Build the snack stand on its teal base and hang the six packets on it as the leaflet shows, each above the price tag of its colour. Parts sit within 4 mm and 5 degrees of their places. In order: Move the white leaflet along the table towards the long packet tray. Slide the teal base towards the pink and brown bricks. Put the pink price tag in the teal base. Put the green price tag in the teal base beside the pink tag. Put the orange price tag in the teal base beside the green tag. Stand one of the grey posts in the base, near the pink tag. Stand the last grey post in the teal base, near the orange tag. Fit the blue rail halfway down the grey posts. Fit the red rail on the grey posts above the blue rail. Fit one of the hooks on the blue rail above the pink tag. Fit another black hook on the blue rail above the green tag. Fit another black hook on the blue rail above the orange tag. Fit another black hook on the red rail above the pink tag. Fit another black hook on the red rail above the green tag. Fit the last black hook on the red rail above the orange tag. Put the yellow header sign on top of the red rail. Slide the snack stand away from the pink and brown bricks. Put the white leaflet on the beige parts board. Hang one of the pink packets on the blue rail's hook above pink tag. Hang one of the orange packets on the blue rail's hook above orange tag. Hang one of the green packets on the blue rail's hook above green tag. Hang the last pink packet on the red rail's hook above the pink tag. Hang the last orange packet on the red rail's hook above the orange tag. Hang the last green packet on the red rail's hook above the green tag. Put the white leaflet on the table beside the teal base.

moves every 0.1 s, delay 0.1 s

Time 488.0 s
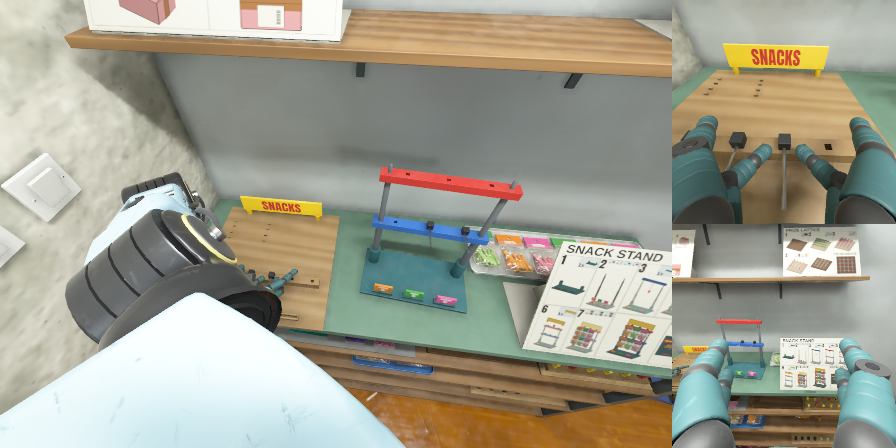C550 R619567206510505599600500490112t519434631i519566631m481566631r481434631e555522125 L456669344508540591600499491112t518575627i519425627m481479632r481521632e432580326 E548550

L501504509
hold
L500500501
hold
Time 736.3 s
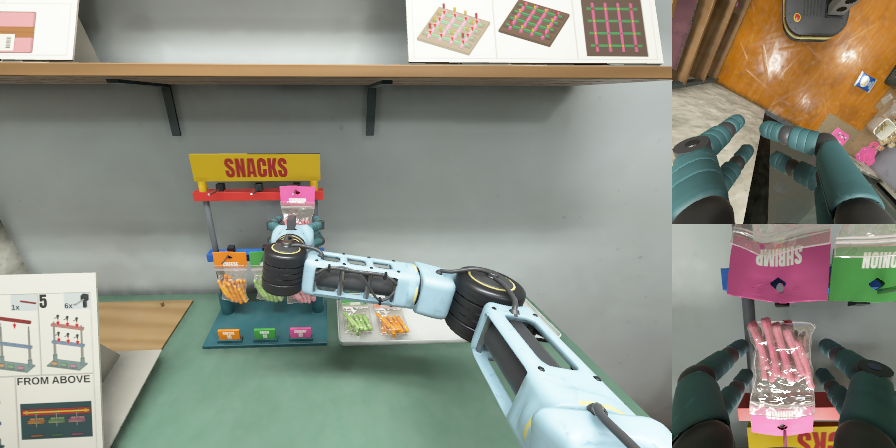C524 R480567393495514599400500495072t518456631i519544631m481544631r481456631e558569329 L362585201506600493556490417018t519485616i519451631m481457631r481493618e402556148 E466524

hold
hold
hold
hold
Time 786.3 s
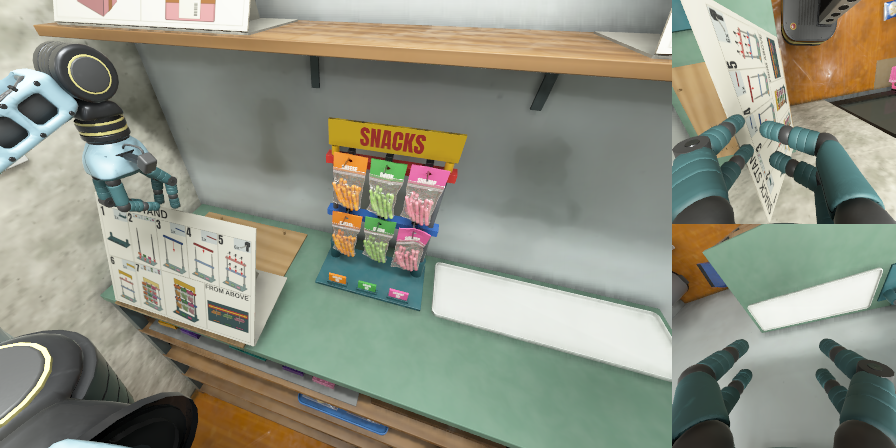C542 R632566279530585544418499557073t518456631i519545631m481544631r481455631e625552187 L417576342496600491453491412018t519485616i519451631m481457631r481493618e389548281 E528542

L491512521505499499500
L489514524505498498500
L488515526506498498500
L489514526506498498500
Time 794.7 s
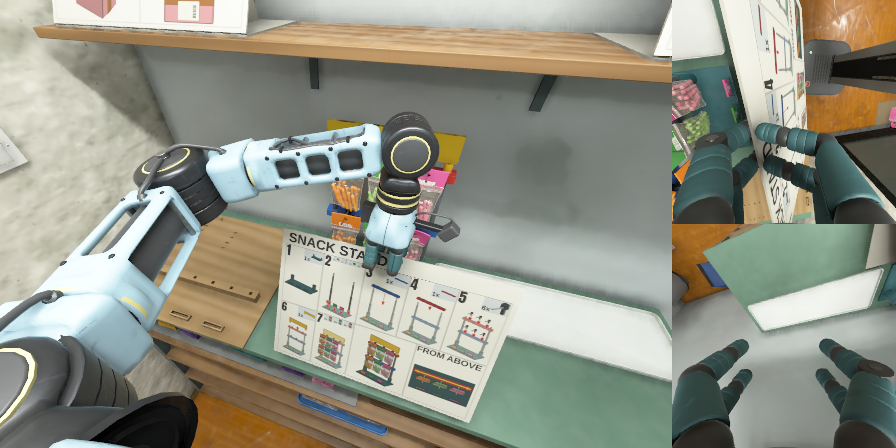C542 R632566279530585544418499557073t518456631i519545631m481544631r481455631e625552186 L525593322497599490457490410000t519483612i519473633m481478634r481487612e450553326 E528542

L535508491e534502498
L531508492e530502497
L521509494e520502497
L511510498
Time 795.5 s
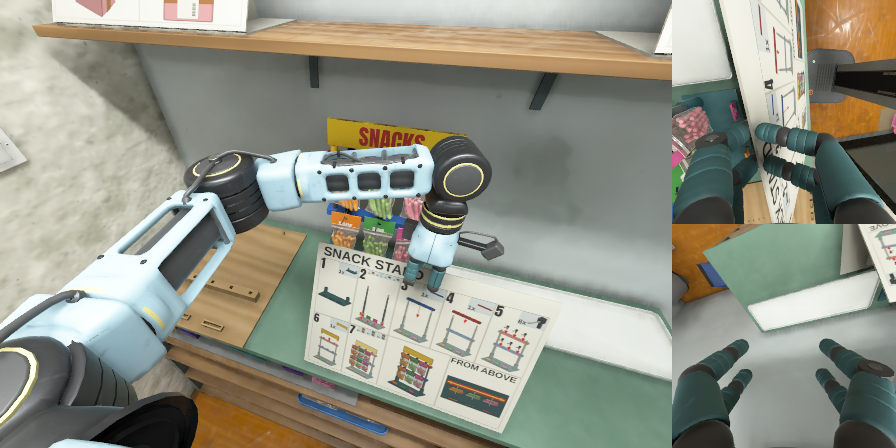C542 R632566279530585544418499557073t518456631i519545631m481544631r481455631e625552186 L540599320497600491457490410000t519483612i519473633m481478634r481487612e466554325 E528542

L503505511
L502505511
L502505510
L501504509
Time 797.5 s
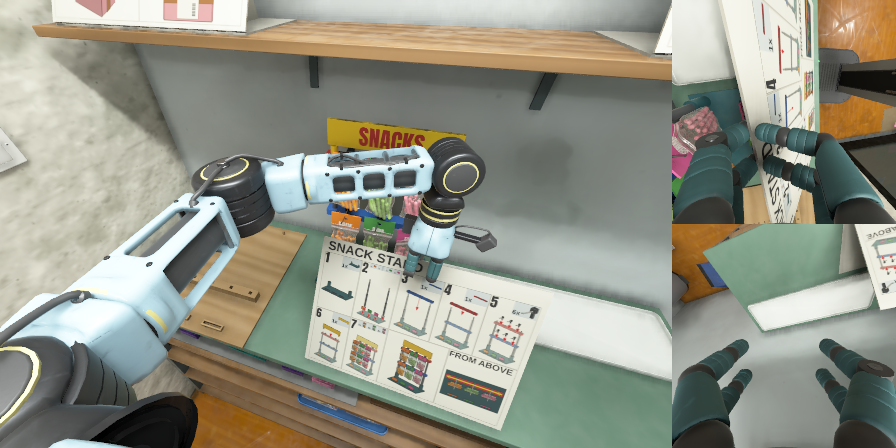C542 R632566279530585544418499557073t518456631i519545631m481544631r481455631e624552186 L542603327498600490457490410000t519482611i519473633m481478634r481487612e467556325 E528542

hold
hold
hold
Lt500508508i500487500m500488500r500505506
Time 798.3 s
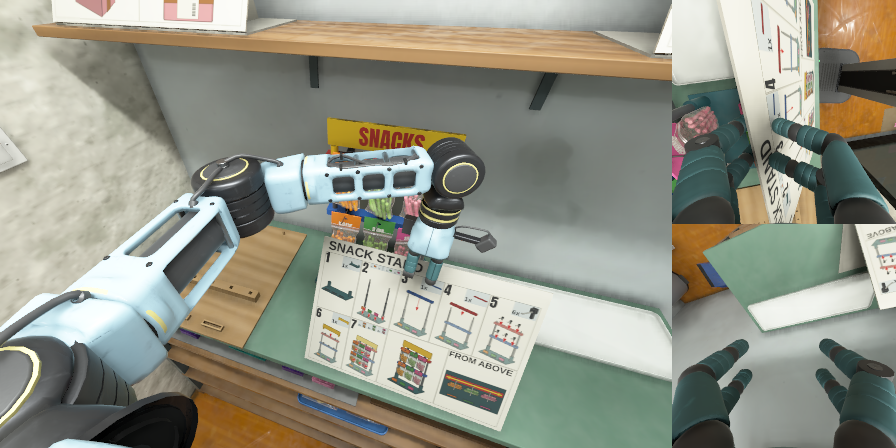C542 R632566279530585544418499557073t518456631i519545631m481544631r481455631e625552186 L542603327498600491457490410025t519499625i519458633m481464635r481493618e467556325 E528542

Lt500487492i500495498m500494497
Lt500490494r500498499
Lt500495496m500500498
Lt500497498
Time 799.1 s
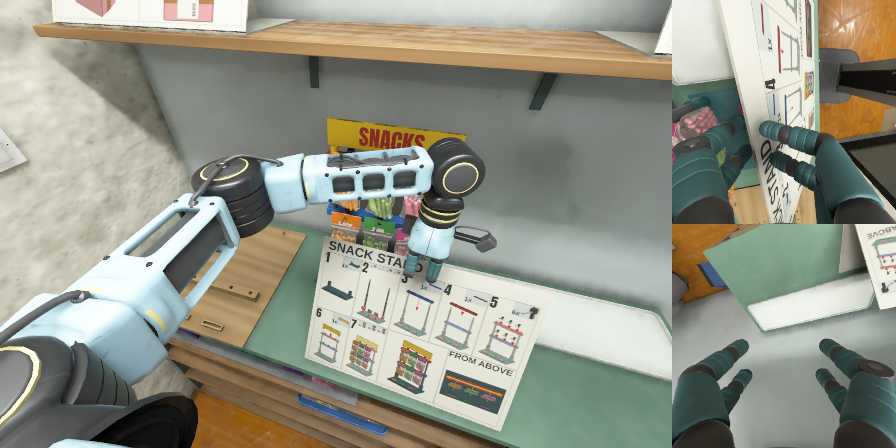C542 R632566279530585544418499557073t518456631i519545631m481544631r481455631e625552186 L542603327498600491457490410018t519485616i519451631m481457631r481493619e467556325 E528542

hold
hold
hold
hold
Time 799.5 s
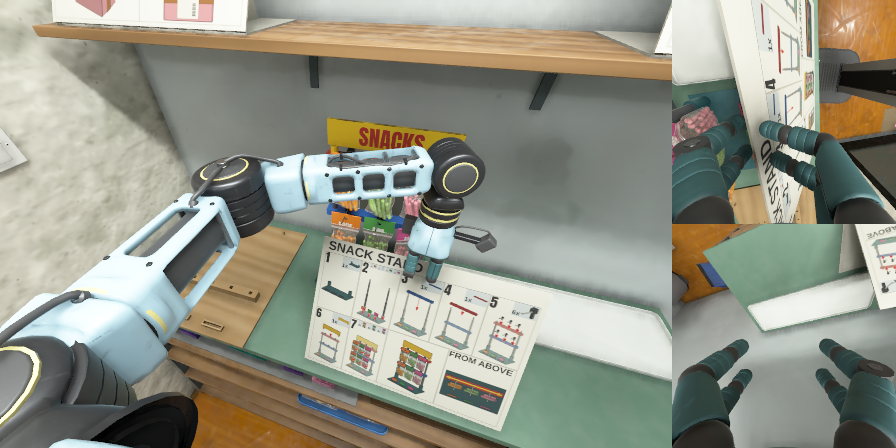C542 R632566279530585544418499557073t518456631i519545631m481544631r481455631e625552186 L542603327498600491457490410018t519485616i519451631m481457631r481493619e467556325 E528542

hold
hold
hold
hold
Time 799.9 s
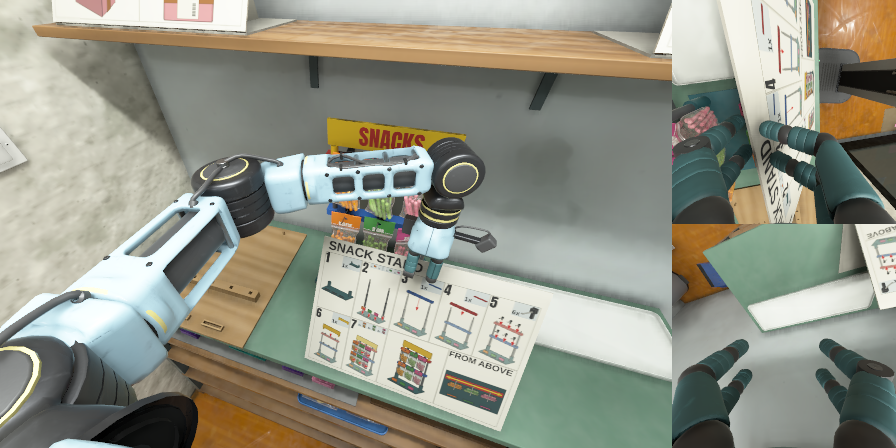C542 R632566279530585544418499557073t518456631i519545631m481544631r481455631e625552186 L542603327498600491457490410018t519485616i519451631m481457631r481493619e467556325 E528542

hold
hold
hold
L499489503t500512508i500504500m500505500r500518510
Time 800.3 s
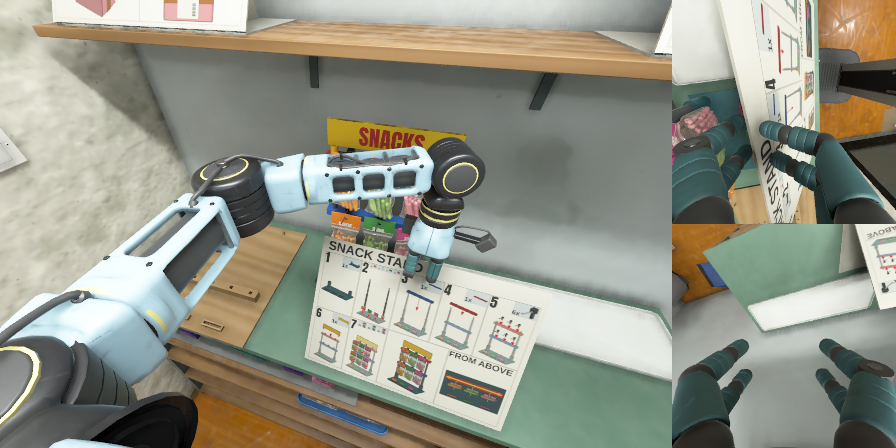C542 R632566279530585544418499557073t518456631i519545631m481544631r481455631e625552186 L542603327498600491457490410018t519485616i519451631m481457631r481493619e467556325 E528542

L500479507t500533515i500512500m500512500r500525512
L499471512502496496500
L496469515504491491500i500511500m500512500
L490472517506484485500i500512500m500512500
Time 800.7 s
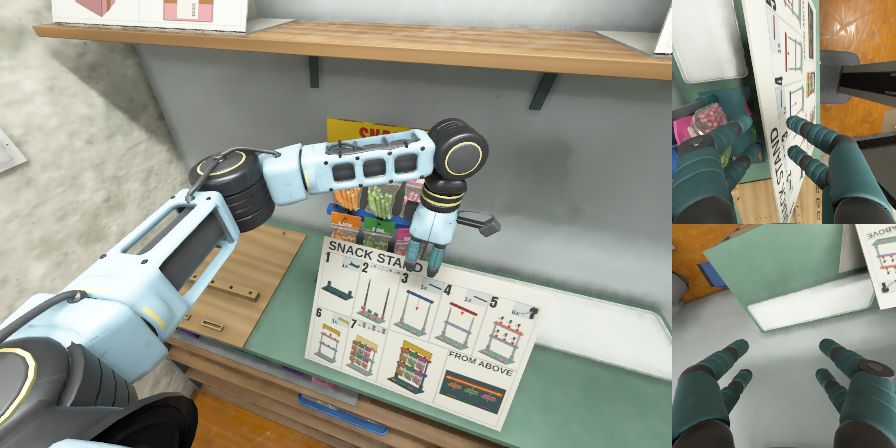C542 R632566279530585544418499557073t518456631i519545631m481544631r481455631e624552186 L542596330501600492459493409037t519514630i519461631m481466631r481514630e467553325 E528542

L486475517508478481500i500512500m500512500
L483478517509475478500i500512500m500511500e451500503
L483479517509474477500i500512500m500506500e449501500
L483480517509475477500t500499499i500502499m500502499r500498499e450500496
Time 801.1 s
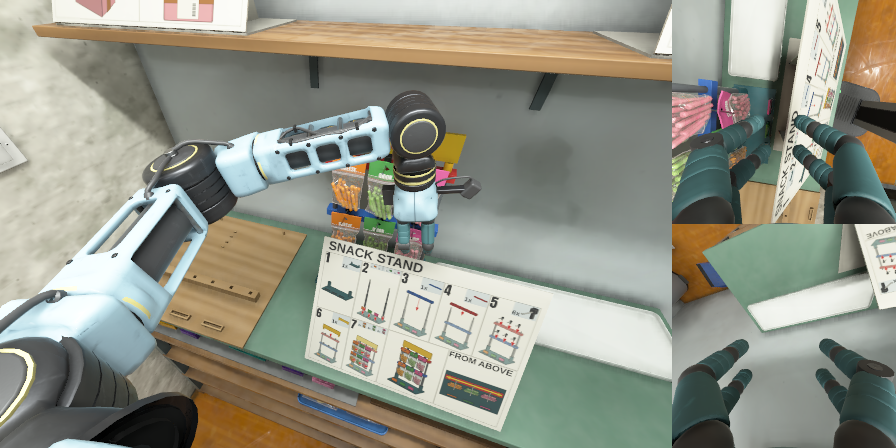C542 R632566279530585544418499557073t518456631i519545631m481544631r481455631e625552186 L539587337525597506486510401029t519518631i519473631m481479631r481517631e453552326 E528542

L484480516509475477500t500495498i500506498m500507497r500493497e454503494
L484480516509475477500t500499500i500502500m500502500r500499500e458504492
L484480516509475476500t500497500i500508499m500507499r500495499
L484481516509475476500t500495498i500512497m500509497r500492497
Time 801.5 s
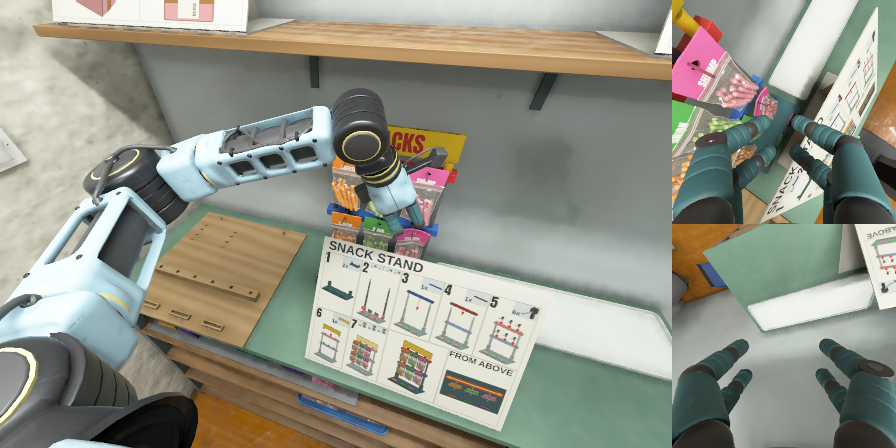C542 R632566279530585544418499557073t518456631i519545631m481544631r481455631e625552186 L534579344546584528522520405021t519515630i519479631m481483630r481514630e436552324 E528542

L485481516509474477500t500502501i500503501m500498501r500504501
L485481516509474477500t500504501i500499501
L486480516509474476500
L486481516509475476500m500497501
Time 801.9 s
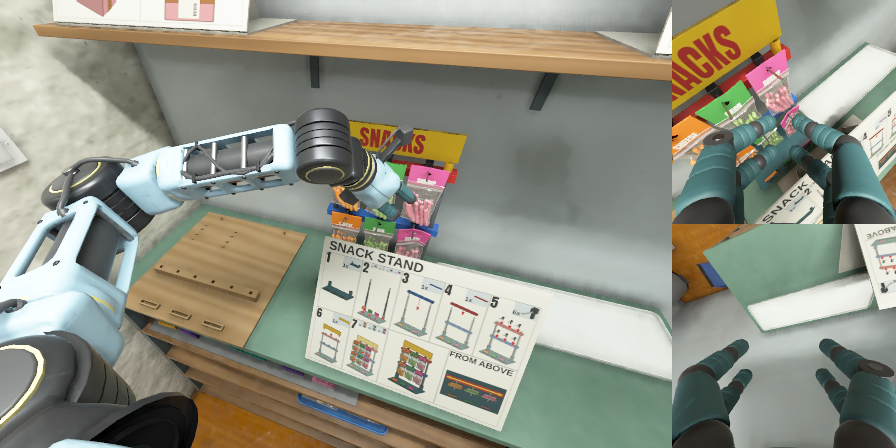C542 R632566279530585544418499557073t518456631i519545631m481544631r481455631e625552186 L529572351555564554557519420017t519517631i519483631m481484631r481516630e425554320 E528542

L487481516509475477500
L488481517509475478500
L490483520508477480500
L497488525506484485500e509504504
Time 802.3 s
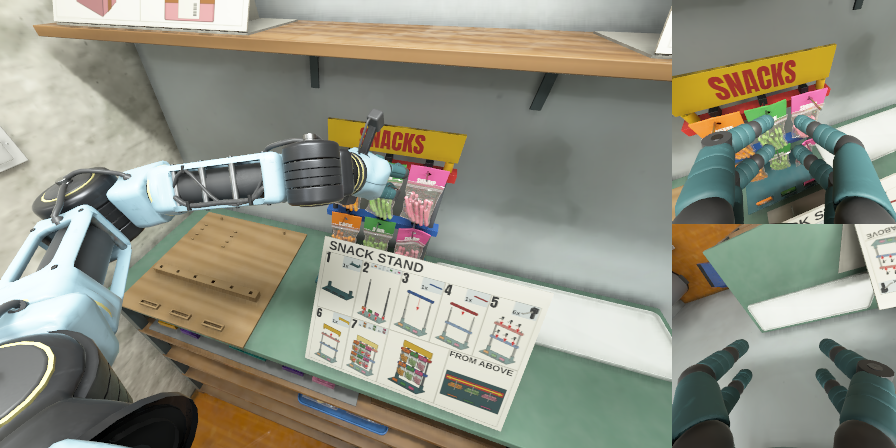C542 R632566279530585544418499557073t518456631i519545631m481544631r481455631e625552187 L524564357549542576582506443020t519518631i519482631m481482631r481518631e422557318 E528542

L503493529504491492500
L506497530
L507499526
L504500517
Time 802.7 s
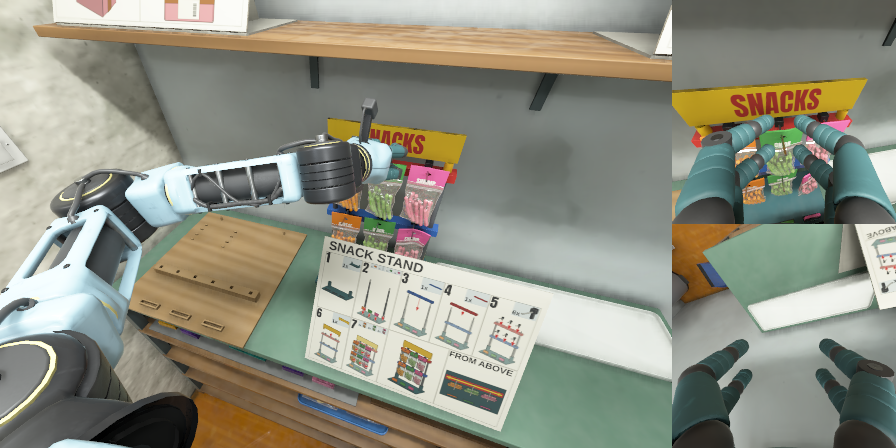C542 R632566279530585544418499557073t518456631i519545631m481544631r481455631e625552186 L525562368544533583588500453020t519518631i519482631m481482631r481518631e425559320 E528542

hold
hold
hold
hold
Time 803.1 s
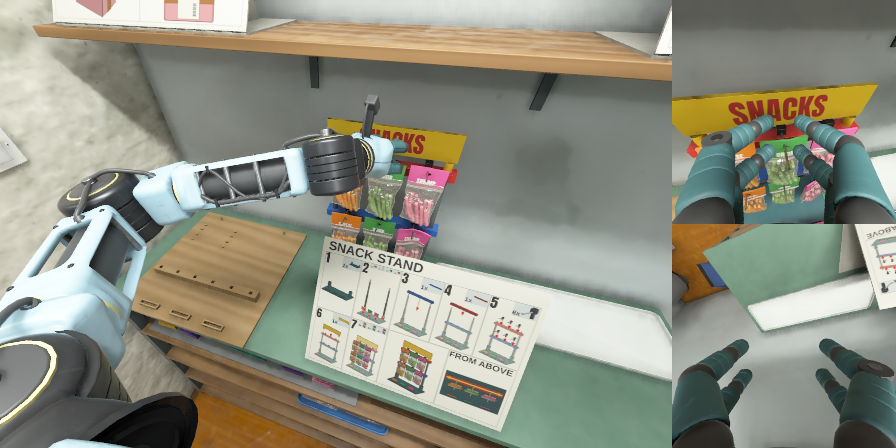C542 R632566279530585544418499557073t518456631i519545631m481544631r481455631e625552186 L526562371544533583588500453020t519518631i519482631m481482631r481518631e427559320 E528542

hold
hold
hold
hold
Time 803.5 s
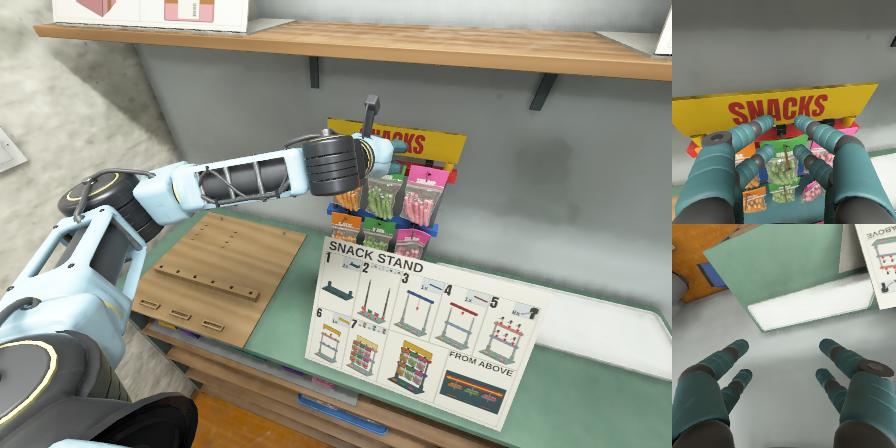C542 R632566279530585544418499557073t518456631i519545631m481544631r481455631e625552186 L526562371544533583588500453020t519518631i519482631m481482631r481518631e427559320 E528542

L500499498
hold
hold
hold
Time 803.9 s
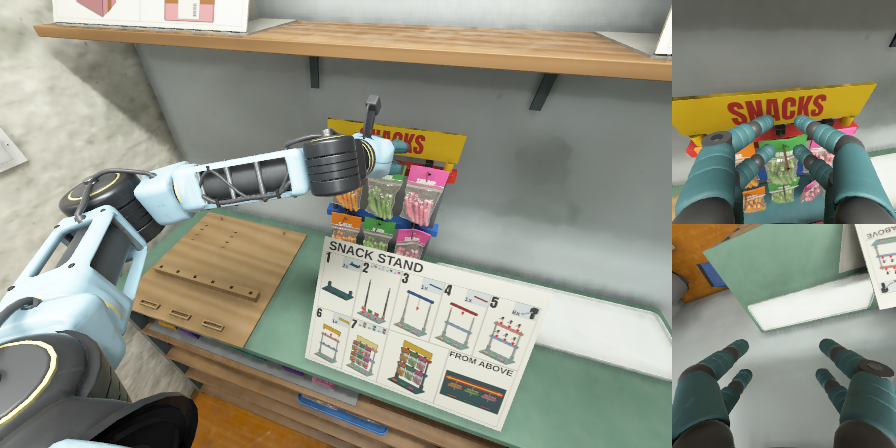C542 R632566279530585544418499557073t518456631i519545631m481544631r481455631e625552186 L526562371544533583588500453020t519518631i519482631m481482631r481518631e427559321 E528542

L501500505
L502500510500499500500
L503500512
L503500512
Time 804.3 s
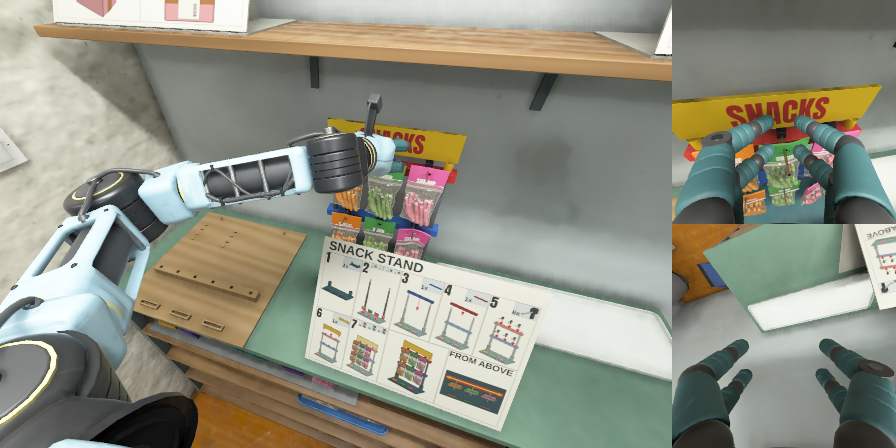C542 R632566279530585544418499557073t518456631i519545631m481544631r481455631e625552186 L527562373544533584589500454020t519518631i519482631m481482631r481518631e428559321 E528542

L503500510
L502500507
L501500505500500500500
L500499503
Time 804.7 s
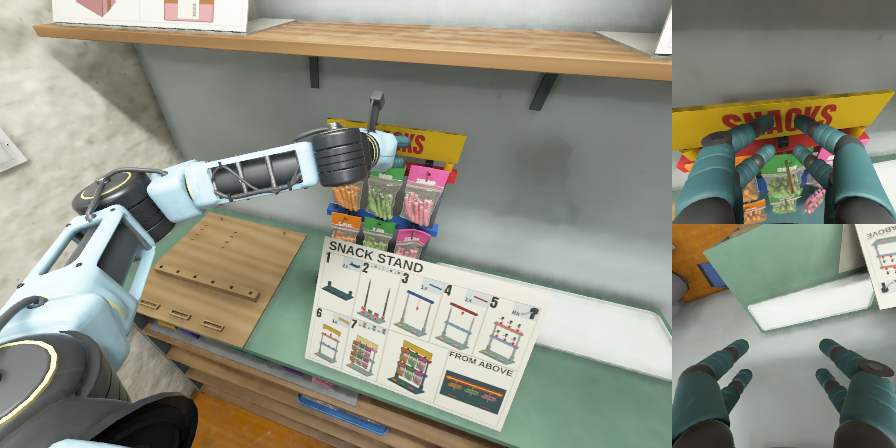C542 R632566279530585544418499557073t518456631i519545631m481544631r481455631e625552186 L528562377543534584589500454020t519518631i519482631m481482631r481518631e430560322 E528542

L500499503
L500499503
L500499503
L500500502
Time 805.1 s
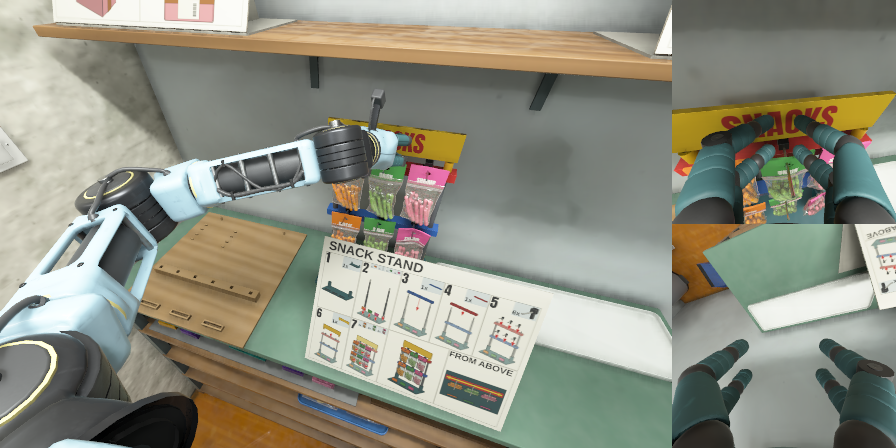C542 R632566279530585544418499557073t518456631i519545631m481544631r481455631e625552186 L529562379543534584589500454020t519518631i519482631m481482631r481518631e431560322 E528542

L500500502
hold
L499499501e502495501
L499499501e502495501
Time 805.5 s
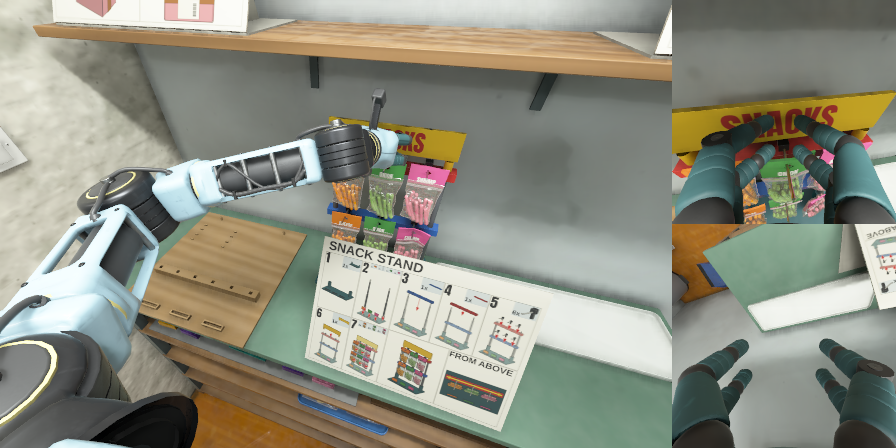C542 R632566279530585544418499557073t518456631i519545631m481544631r481455631e625552186 L529562379543534584589500454020t519518631i519482631m481482631r481518631e431560322 E528542

L499499501e502497501
Le501500500
hold
hold
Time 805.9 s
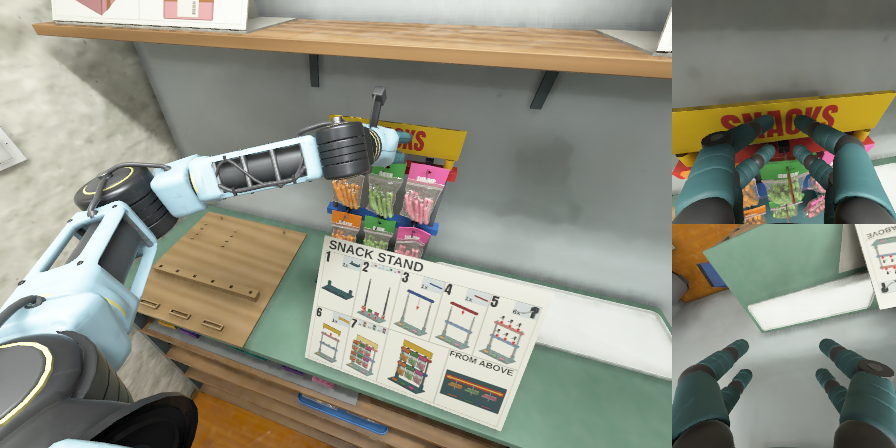C542 R632566279530585544418499557073t518456631i519545631m481544631r481455631e625553187 L529562380543534584589500454020t519518631i519482631m481482631r481518631e431558322 E528542

L498500497
L498499495
L497499492
L496499491
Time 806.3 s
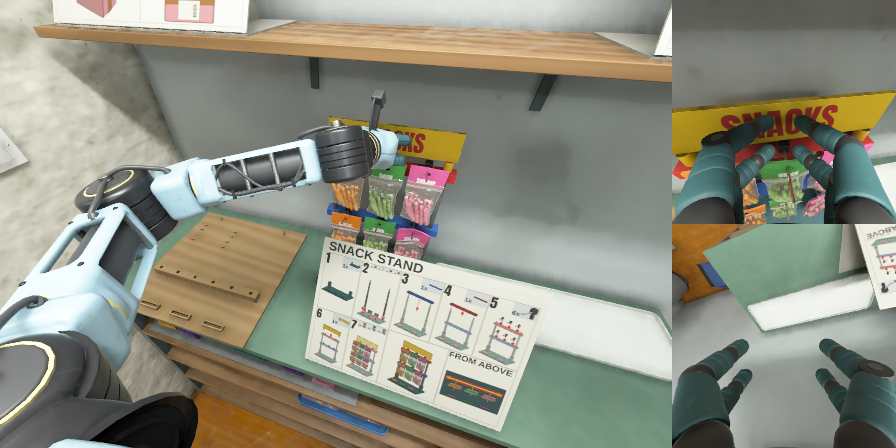C542 R632566279530585544418499557073t518456631i519545631m481544631r481455631e625552186 L529562379543534584589500454020t519518631i519482631m481482631r481518631e431559322 E528542

L496500490
L495500489
L495500488
L494499486
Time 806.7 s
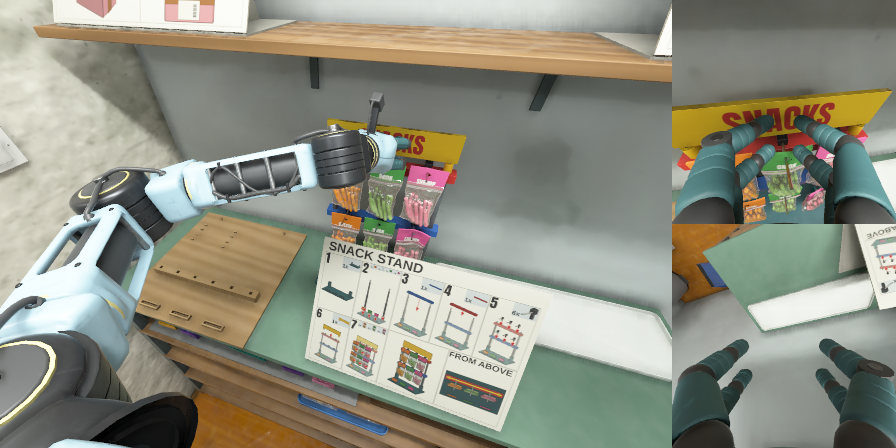C542 R632566279530585544418499557073t518456631i519545631m481544631r481455631e625552186 L528562375543534584589500454020t519518631i519482631m481482631r481518631e429559321 E528542

L493499479
L491499473
L489500470
L490500472
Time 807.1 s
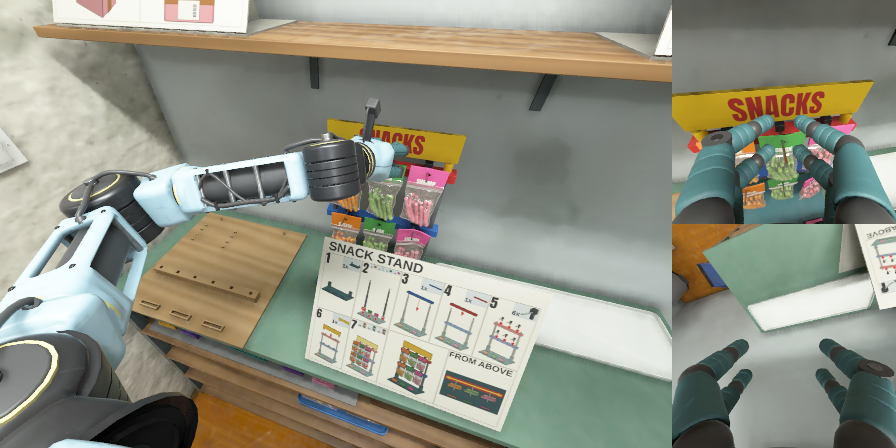C542 R632566279530585544418499557073t518456631i519545631m481544631r481455631e625552186 L525562368544533584589500454020t519518631i519482631m481482631r481518631e427559320 E528542

L493500481
hold
hold
hold
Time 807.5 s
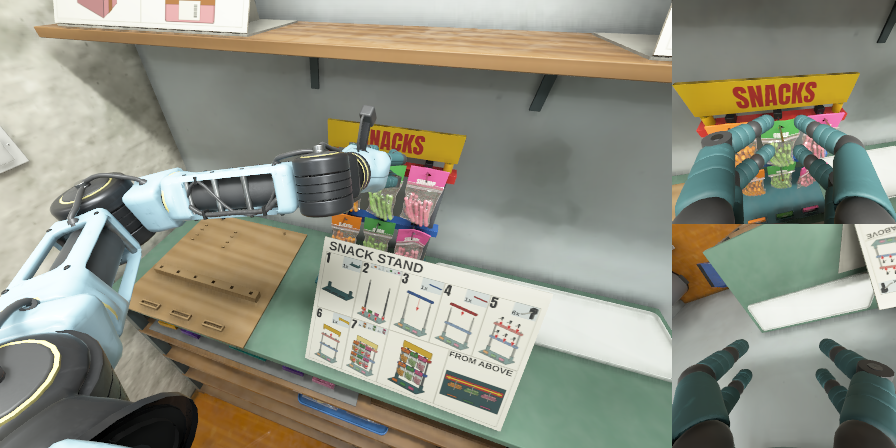C542 R632566279530585544418499557073t518456631i519545631m481544631r481455631e625552186 L523562362543534584589500454020t519518631i519482631m481482631r481518631e425560320 E528542

hold
hold
hold
hold
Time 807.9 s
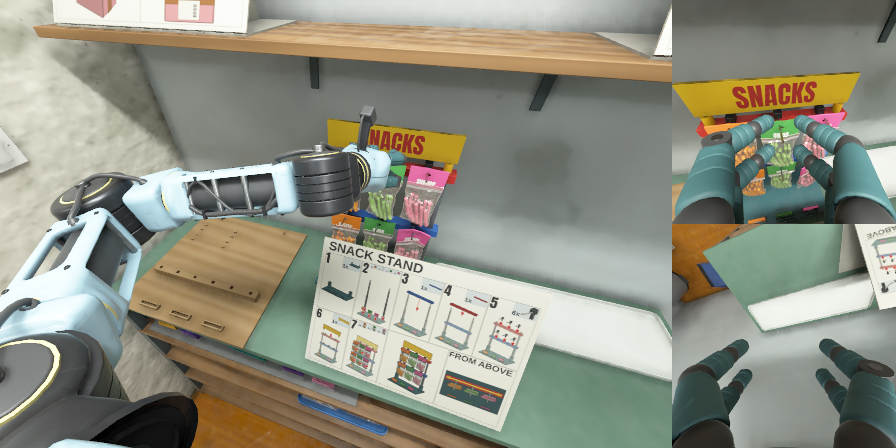C542 R632566279530585544418499557073t518456631i519545631m481544631r481455631e625552186 L523562362543534584589500454020t519518631i519482631m481482631r481518631e425560320 E528542

hold
L490507501500499500500e490499496
L480515502500498500500e481500491
L471522503499497500500e474502486
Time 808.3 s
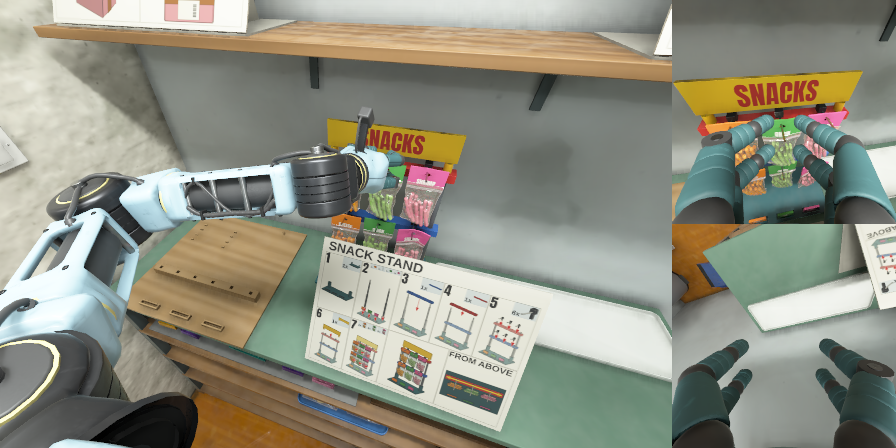C542 R632566279530585544418499557073t518456631i519545631m481544631r481455631e625552186 L522564362543534584589500454020t519518631i519482631m481482631r481518631e424559319 E528542

L467525504499496500500e473503484
L466526505500496500500e473501482
L467527506500496500500
L472523510500496500500
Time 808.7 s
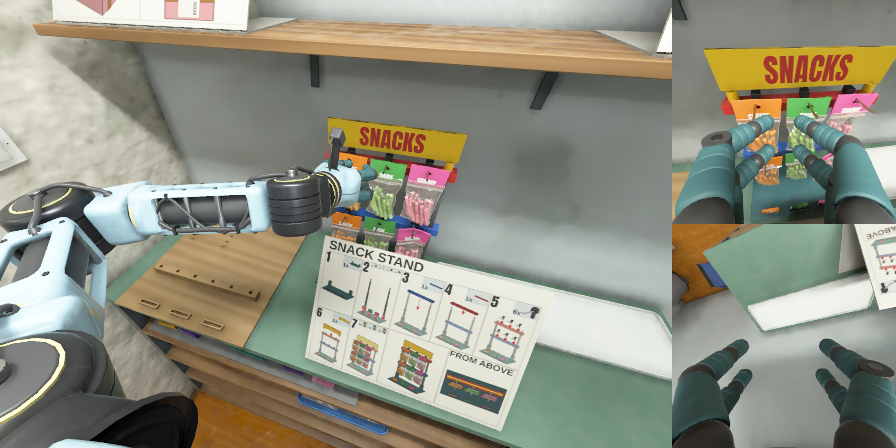C542 R632565279530585544418499557073t518456631i519545631m481544631r481455631e625552187 L511572364539534586591500458020t519518631i519482631m481482631r481518631e414559313 E528542

L478519515
L490511521
L500505526
L507500527
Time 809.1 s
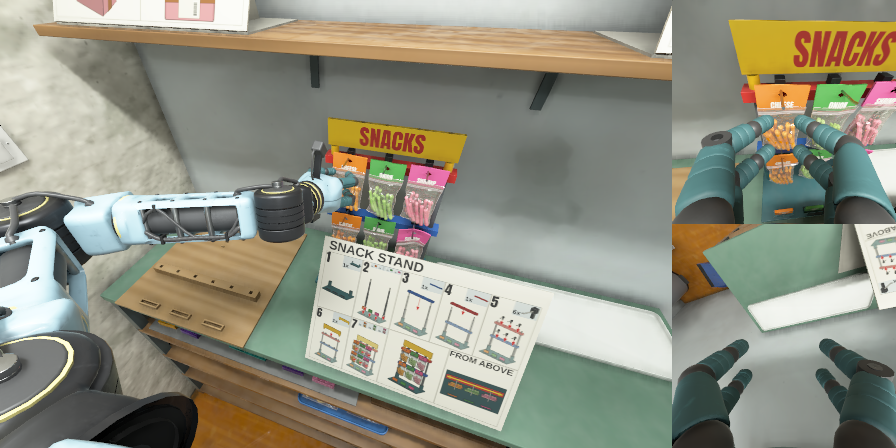C542 R632565279530585544418499557073t518456631i519545631m481544631r481455631e625552187 L504579370537534587592500461020t519518631i519482631m481482631r481518631e408560309 E528542

L508498524500499500500
L506498517
L504498511
L502499507
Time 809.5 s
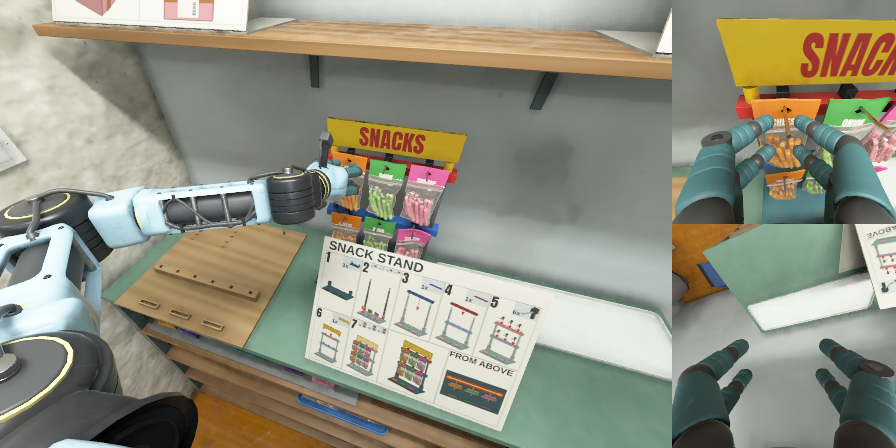C542 R632566279530585544418499557073t518456631i519545631m481544631r481455631e625552186 L506579378536534587592500462020t519518631i519482631m481482631r481518631e412561312 E528542

L501499505
L501499504
L501499503
L501499502
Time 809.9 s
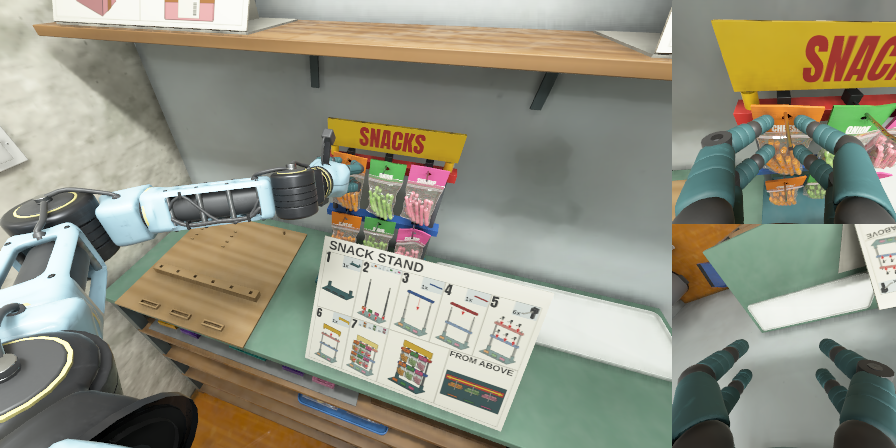C542 R632566279530585544418499557073t518456631i519545631m481544631r481455631e625552187 L507579381536534587592500462020t519518631i519482631m481482631r481518631e414562313 E528542

hold
L497499495
L495500488
L492500478
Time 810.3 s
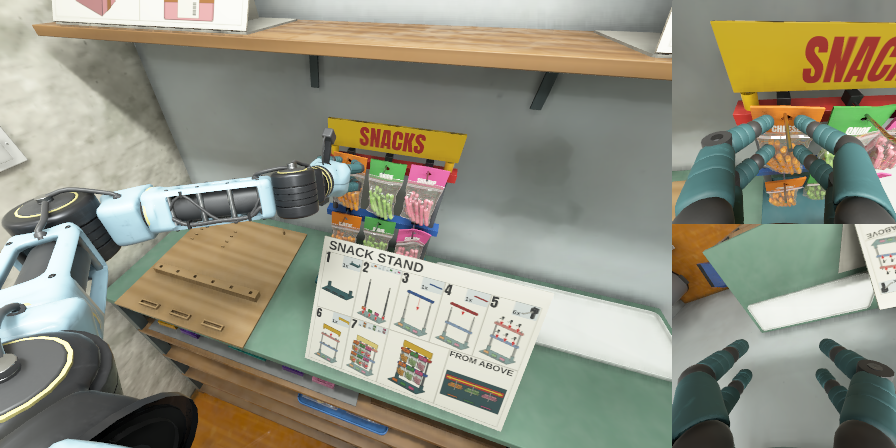C542 R632566279530585544418499557073t518456631i519545631m481544631r481455631e625552186 L507578380536534587592500462020t519518631i519482631m481482631r481518631e414562313 E528542

L490501471
L489500467
L492501467
L506500471500498500500e506500505
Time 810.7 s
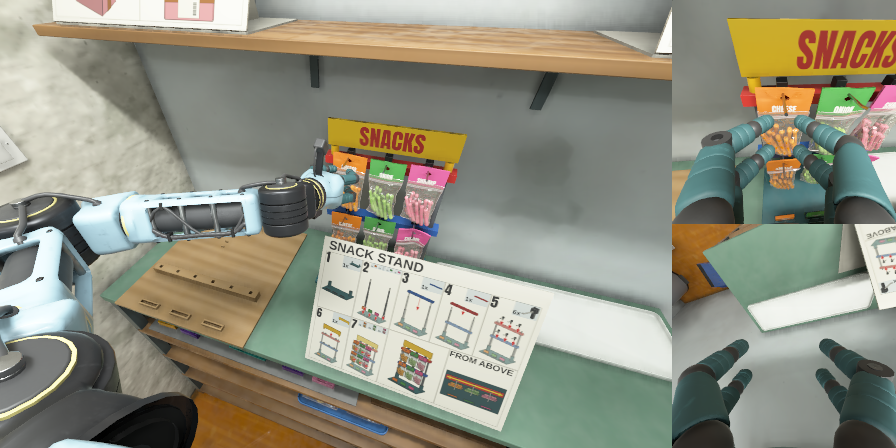C542 R632566279530585544418499557073t518456631i519545631m481544631r481455631e625552187 L504579370536534587592500462020t519518631i519482631m481482631r481518631e409561310 E528542

L521500476500497500500e525508517
L534499481500496500500e541518525
L540500484499495500500e550528525
L540499489500495500500e553530521
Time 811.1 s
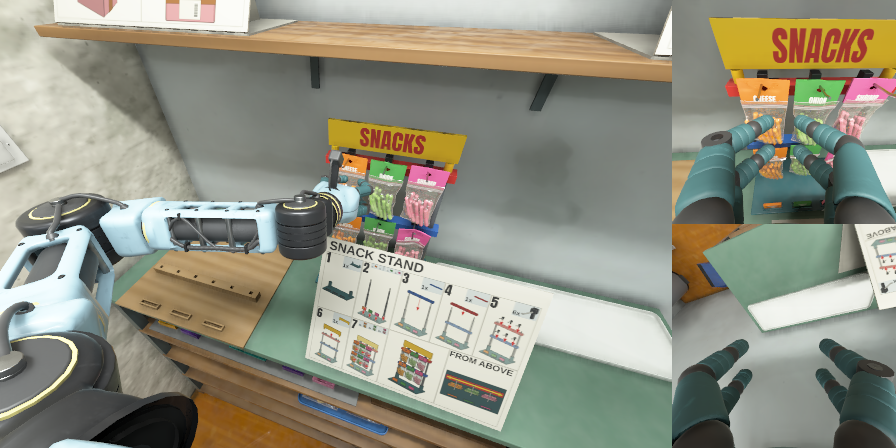C542 R632566279530585544418499557073t518456631i519545631m481544631r481455631e625552187 L512579362533534588594500465020t519518631i519482631m481482631r481518631e415564314 E528542

L536499494500496500500e551531513
L527498507e537526506
L517498518e524519501
L509499524e514516498
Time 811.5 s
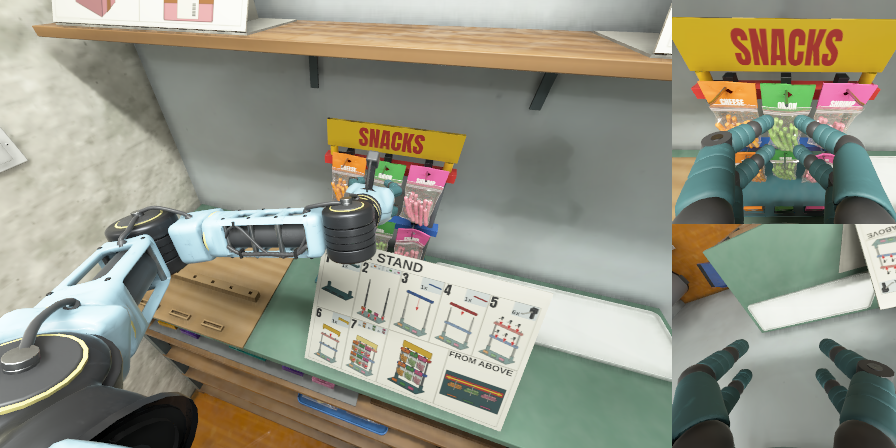C542 R632566279530585544418499557073t518456631i519545631m481544631r481455631e625552187 L524579363529535589595500469020t519518631i519482631m481482631r481518631e432574319 E528542

L506499523e511514497
L503499517e508512497
L502499510e506510497
L501499507e505507498
